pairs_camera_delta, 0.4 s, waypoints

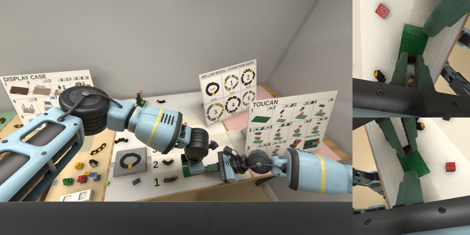R 124 226 539, -79 35 50, 9 -74 67, 0. L 63 216 537, -1 67 75, 18 74 -65, 14. Base. Head 0 48. Camera 589, 0 -67 -74

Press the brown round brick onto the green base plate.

R: position x=-12 y=+13 z=+18 rotation rx=+0.2 ry=+0.1 rz=-0.1 | L: position x=+0 y=+15 z=+16 rotation rx=+0.0 ry=+0.0 rz=+0.0 grip=-13 | base forward=+0 left=+0 turn_left=+0.0 | head pan=+0.7 tilt=+0.1
